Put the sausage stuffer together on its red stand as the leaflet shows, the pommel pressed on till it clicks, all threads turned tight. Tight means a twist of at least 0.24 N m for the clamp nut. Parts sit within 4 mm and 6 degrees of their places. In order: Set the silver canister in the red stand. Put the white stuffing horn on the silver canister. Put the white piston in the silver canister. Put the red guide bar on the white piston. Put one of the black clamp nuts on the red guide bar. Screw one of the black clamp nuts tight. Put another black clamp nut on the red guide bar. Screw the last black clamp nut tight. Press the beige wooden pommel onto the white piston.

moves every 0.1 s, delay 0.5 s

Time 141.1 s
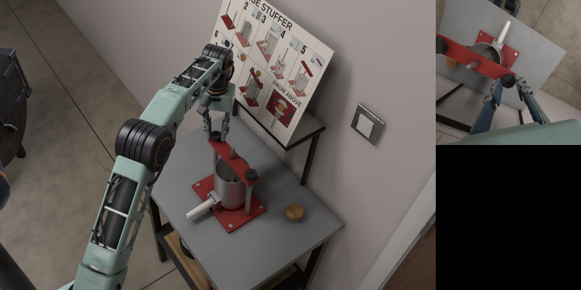C550 R495747469499600500402499518032e461668388

R500500500500485500500
R499500500500462500500
R499500500500447500500
R500500500500444500500
R501500500500443500500
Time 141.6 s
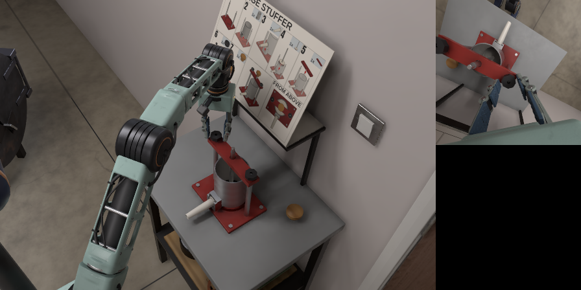C550 R495747468499600500402499518045e461668388

R500500500500444500500
R500500500500444500500
R500500500500444500500e513502495
R500500500500443500500
R501500500499443500500
